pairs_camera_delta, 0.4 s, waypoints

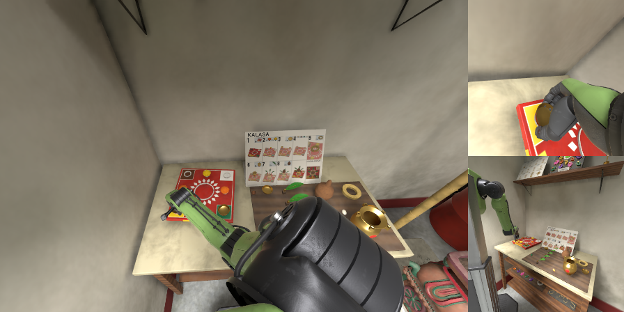R -268 246 850, 0 71 71, -66 -53 53, 41, tips 15 17 124, 24 73 125, 6 74 125, -10 42 56. Base. Head -50 45. Camera 1592, 0 -71 -71

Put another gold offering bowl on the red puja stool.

position x=+0 y=+0 z=+0 grip=+6 thumb thumb_x=+0 thumb_y=-4 thumb_z=+0 index index_x=+0 index_y=+4 index_z=+0 middle middle_x=+0 middle_y=+4 middle_z=+0 ring ring_x=+0 ring_y=-1 ring_z=+0
